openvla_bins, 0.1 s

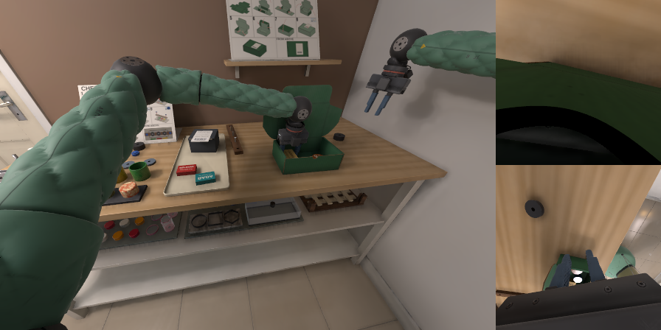R 491 -214 650, -12 82 56, 57 51 -64, 29. L 178 -46 731, -2 74 67, 99 -9 12, 55. Base. Camera 1238, 0 -82 -57

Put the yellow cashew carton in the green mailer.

128 128 128 128 128 128 67 128 129 128 128 128 128 144 128 128 128
